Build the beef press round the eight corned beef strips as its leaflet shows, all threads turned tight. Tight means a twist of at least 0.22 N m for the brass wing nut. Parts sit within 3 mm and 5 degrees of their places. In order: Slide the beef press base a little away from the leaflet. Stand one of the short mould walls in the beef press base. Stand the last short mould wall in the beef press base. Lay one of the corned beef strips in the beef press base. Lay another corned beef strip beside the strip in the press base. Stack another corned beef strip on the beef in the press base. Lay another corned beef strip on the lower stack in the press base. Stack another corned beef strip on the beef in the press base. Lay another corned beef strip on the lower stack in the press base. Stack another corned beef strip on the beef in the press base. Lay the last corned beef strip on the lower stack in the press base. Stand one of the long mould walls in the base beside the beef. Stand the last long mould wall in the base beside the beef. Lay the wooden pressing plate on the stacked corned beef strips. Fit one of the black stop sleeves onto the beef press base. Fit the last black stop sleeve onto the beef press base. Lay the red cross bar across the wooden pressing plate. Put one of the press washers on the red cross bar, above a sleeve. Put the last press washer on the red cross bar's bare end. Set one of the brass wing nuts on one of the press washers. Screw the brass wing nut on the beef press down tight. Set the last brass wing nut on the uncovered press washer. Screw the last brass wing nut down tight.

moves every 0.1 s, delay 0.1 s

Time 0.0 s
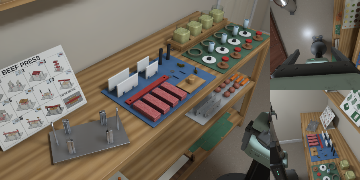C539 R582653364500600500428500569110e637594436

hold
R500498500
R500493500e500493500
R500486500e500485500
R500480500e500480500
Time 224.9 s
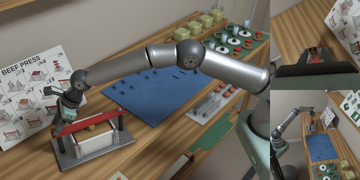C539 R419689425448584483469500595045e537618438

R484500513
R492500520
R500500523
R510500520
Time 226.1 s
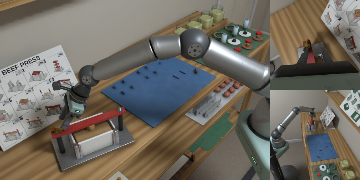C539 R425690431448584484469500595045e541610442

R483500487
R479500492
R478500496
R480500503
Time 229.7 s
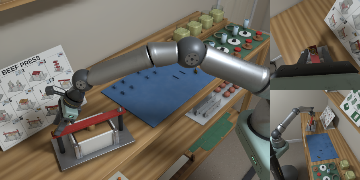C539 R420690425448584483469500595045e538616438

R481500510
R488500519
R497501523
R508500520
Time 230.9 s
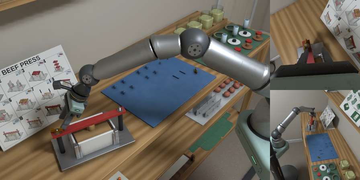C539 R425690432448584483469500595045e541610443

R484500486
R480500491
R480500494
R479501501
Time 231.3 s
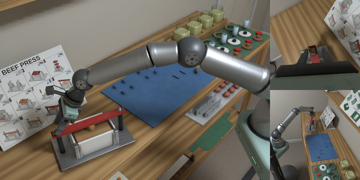C539 R420689425448584483469500595045e538616438

R480500507
R487500507
hold
hold
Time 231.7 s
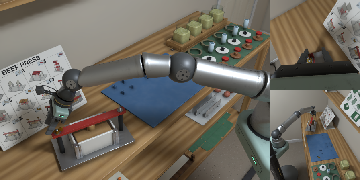C539 R413690426449584483469501595046e533629438

hold
R507500497500500500497
R515500492500501500488
R520500492500508500500
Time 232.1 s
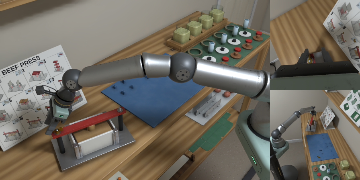C539 R414690425448584483469501595043e533627438

R520500495501514500492
R513500498501517500500
R505500500500518500474
R500501501500518500500
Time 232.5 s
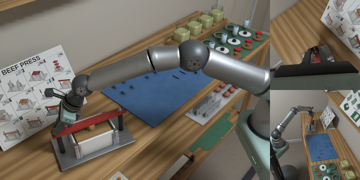C539 R421690423446584493486500599026e539613431

R500501501500518500500
R500501501500518499500
R500501501500518499500
R500501501500518500500
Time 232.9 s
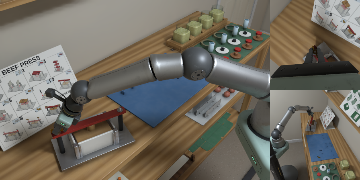C539 R421690424446584508514500599015e540615420

R500500501500518500500
R500500501500518500500
R500500501500518500500
R500500501500518500500
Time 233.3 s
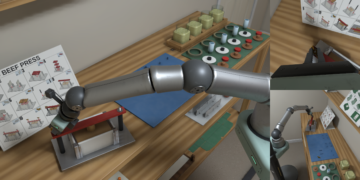C539 R421690424450584522540500592014e539621413

R500500501500517500500
R500500501500511501500
R500500500500505501500
hold
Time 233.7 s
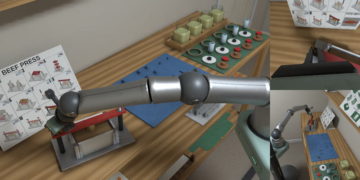C539 R421690424456584532558500581015e537628410

hold
R500500501500509500500
R500500501500516500500
R500500501500512501500
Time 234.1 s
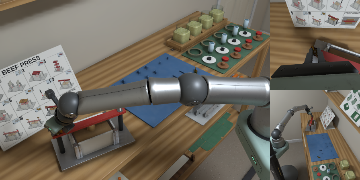C539 R421690424458584534563500578015e536631410

R500500500
hold
hold
R500500500500502501513
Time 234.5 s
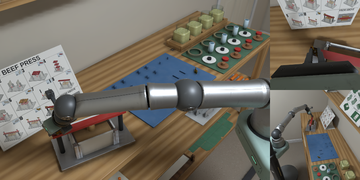C539 R422690424461584538569500572015e534636412

hold
hold
R500501500500501500500
hold
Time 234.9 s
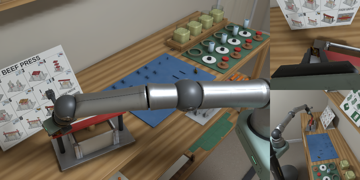C539 R422690424461584538570500571028e534637412

R500500500
hold
hold
hold
R500491500
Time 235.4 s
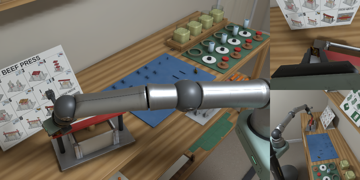C539 R422690424461584538571500571028e534637412

R502483502500500500506
R512482511499502499500
R523485520498504498500e518456488
R533492527497505498500e521451488
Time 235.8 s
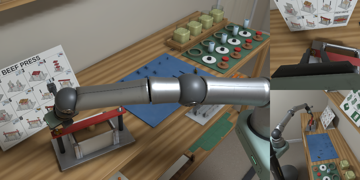C539 R425684428463585538572500570034e536631411

R539501533497505497500e522454493
R542506536497506497500
R543507537497506497500
R543507536496506497500
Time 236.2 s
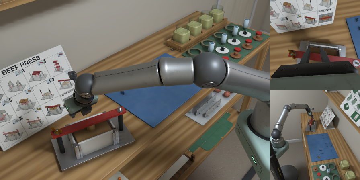C539 R442684442469588537577501563034e545611408

R543507536496506496500
R543507536497506496500
R542507536497506497500
R542507536496506497500
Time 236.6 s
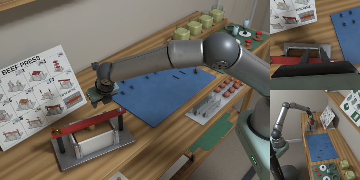C539 R460687459476591535583500556034e552598413

R542506536496506497500
R542506536496506498500
R541506536496506498500
R541507536496506497500
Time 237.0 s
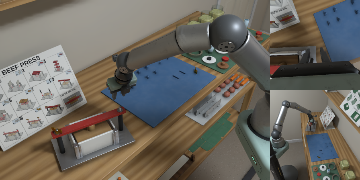C539 R479690475482593531587501549034e558589421

R542507536497506497500
R542506535497506498500
R542506535496506498500
R542507536496506498500
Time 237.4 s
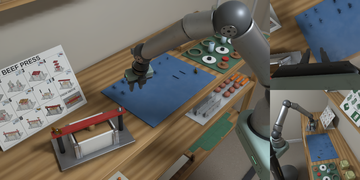C539 R497693491488595527591500541034e563584431

R541507536496506498500
R541506535496506498500
R542506535496506498500
R542506535496505499500
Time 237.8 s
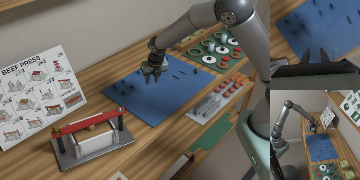C539 R515696507493597522595500532034e567580442

R541506535496506499500
R541507536495506499500
R541507535495506499500
R542506536496506499500
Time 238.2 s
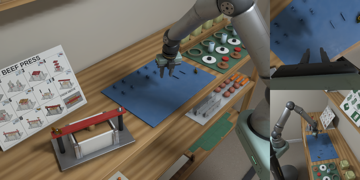C539 R533699523496599516597501524034e571579456

R541506535496505499500
R541506535496505499500
R541506535496506499500
R541506535496506499500
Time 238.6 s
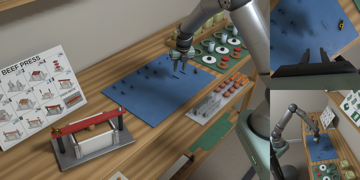C539 R551701539498600510599501515034e575581469

R541507536496506499500
R541507535496506500500
R540508534496506500500
R532511528496505500500
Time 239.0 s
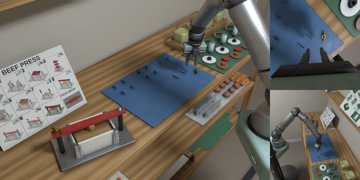C539 R569704554499600503600500506034e579586483

R521515519497504500500
R511511510
R504504503
hold
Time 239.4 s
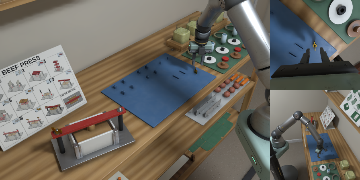C539 R577709562499600499600501502034e582592493

hold
hold
R499507501500500499500
R499515501e492510504
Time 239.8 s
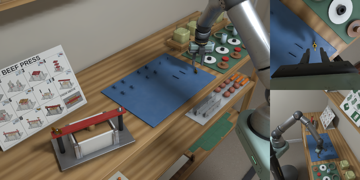C539 R577709562500600500600500502034e582592493

R499522501
R500525500
R500520501501501500500
R499513500
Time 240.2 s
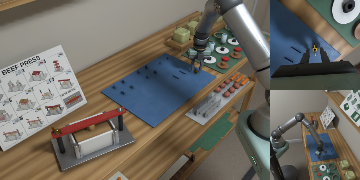C539 R577719562501600500600499502034e579597496

R500506499500500500500
hold
hold
R500500500500500500466
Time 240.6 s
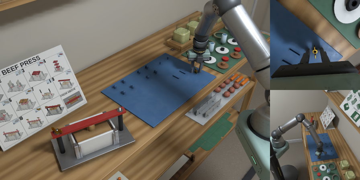C539 R577722562501600500600499501034e579599498

hold
hold
hold
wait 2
R500492500
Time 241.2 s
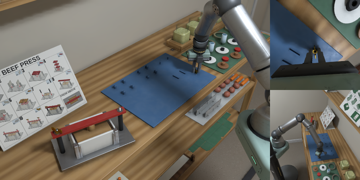C539 R577722562501600500600499501015e579599498

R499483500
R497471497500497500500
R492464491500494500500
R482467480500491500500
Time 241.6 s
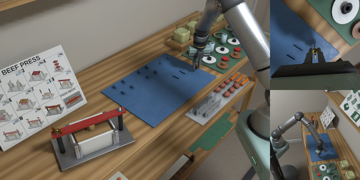C539 R576712561500600500600500504015e580595494

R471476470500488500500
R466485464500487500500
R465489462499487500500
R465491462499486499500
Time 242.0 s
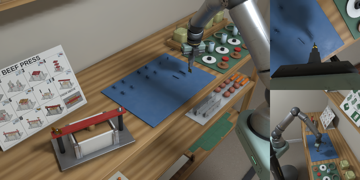C539 R564703547500600501598500522000e579585482

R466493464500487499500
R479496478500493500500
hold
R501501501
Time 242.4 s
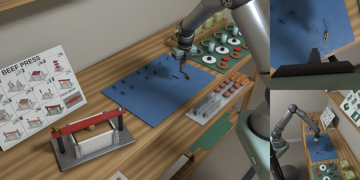C539 R553700535501600501593499536000e577581472

hold
R500500500500500500534
R504503505500501500500
R510508512500503500500
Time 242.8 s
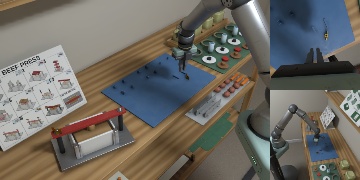C539 R553700536501600500593499536025e578581472

R517514520500505500500
R522519525500507501500
R520518524500507501500
R515513518500505500500
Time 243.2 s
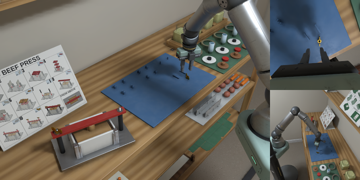C539 R561707545500600500596500528034e577585480

R508507509
R504502503
hold
hold
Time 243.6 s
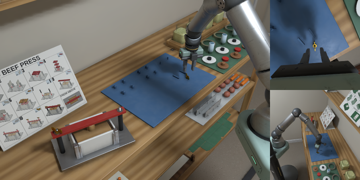C539 R564710548500600500597500525034e578588484

hold
R499507501500501500500
R498515502
R498522501
R499525500
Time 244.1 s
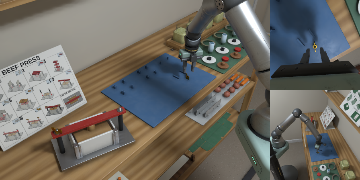C539 R563713549500600500597500524034e577590486

R500520500
R501513500
R500506499
R500502500
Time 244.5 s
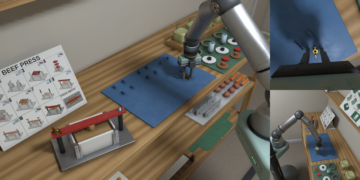C539 R563721549500600500597500524034e575595490

hold
R500499500500500501466
hold
hold
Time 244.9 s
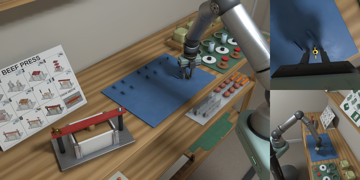C539 R563722549500600500597500524025e575595490

hold
hold
hold
R500492500
R500483500
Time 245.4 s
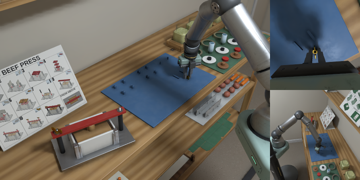C539 R563721549499600500597501524015e575595490

R498470497500498500500
R492460492500494499500
R482462480500491499500
R472470470500488500500
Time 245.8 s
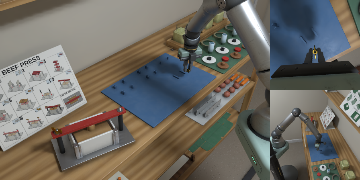C539 R561707546500600501595500530015e578588484

R467479464500487500500
R465485462500487500500
R463489461499487500500
R463491461499487500500
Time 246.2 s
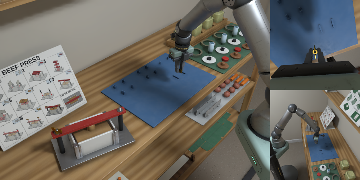C539 R546698530500600501588500548015e578580471

R463492460500486500500
R463492459500486500500
R464492460500487500500
R463493461500487500500
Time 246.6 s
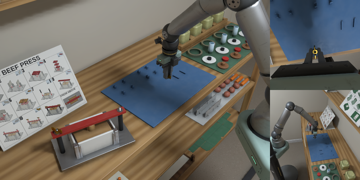C539 R530695512500600500576500565015e576578461

R463493460500487500500
R463493460500487500500
R463492460500487500500
R463492460500487500500
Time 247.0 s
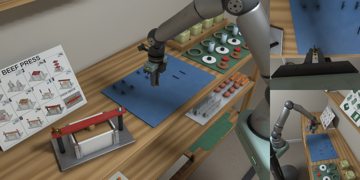C539 R514691494500600501561500579015e573577453

R463493460499487501500
R463493461499487501500
R463493461500487500500
R463492460500487500500
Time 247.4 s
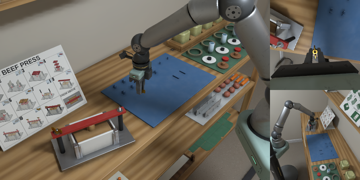C539 R498688476499600500545500590015e569579447

R463493460500486500500
R464493461500487500500
R470494468500490501500
R478496476500492501500
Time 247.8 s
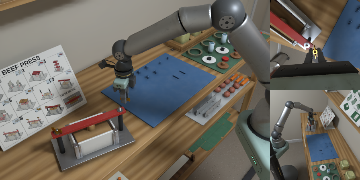C539 R482685459500600500526500597015e562584441

R489498488
hold
R500499500
hold
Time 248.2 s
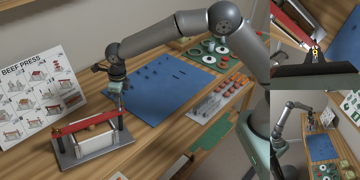C539 R478684454499600500521500598015e559587439

hold
hold
R501504500
R501507500500500499500
R501509499
